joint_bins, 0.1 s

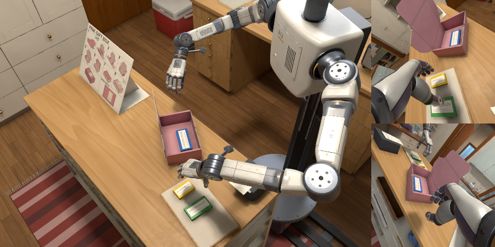R joints -2 53 -5 106 91 -56 -51, 468 -289 976, 14 22 -97, 54 80 26, 34, tips 15 23 124, 21 71 125, 4 72 125, -12 72 122, -27 74 109. L joints 63 51 -83 93 87 -43 -24, 557 181 961, 0 0 -100, -51 86 0, 79, tips 15 0 124, 21 -94 125, 4 -94 126, -13 -94 122, -28 -95 107. Torso joints 830. Base. Camera 732 832 2092, -15 -62 -77, -95 32 -7

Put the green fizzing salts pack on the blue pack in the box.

128 128 128 128 128 128 128 88 128 128 128 128 128 128 128 128 128 128 128 128 128 128 128 125 127 133 116 144 118 97 209 128 128 128 128 128 128 128 128 128 128 128 128 128 128 128 128 128 128 128
